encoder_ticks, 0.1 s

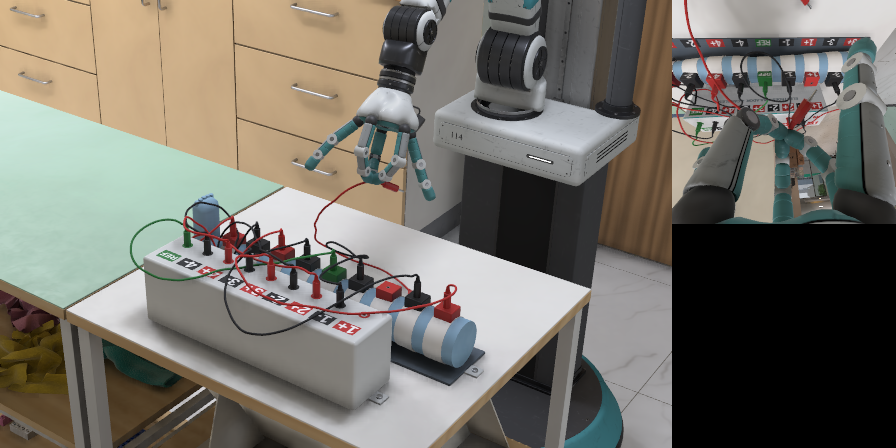R joints -5 5 115 5 29 -35, 627 57 235, 51 8 -86, 68 58 46, 0, tips 0 -7 135, 101 -33 139, 5 5 135, -7 5 136, -99 -32 139. Torso joints 608. Base. Camera 1972 957 1006, -72 -52 -46, -59 81 1
1995,2109,3358,2103,2373,1644,0,0,-7,135,101,-33,139,5,5,135,-7,5,136,-99,-32,139,608,0,0,2048

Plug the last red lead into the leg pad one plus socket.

1951,2185,3254,2062,2370,1481,0,0,-1,130,105,-34,136,1,1,132,-2,2,132,-99,-32,139,608,0,0,2048
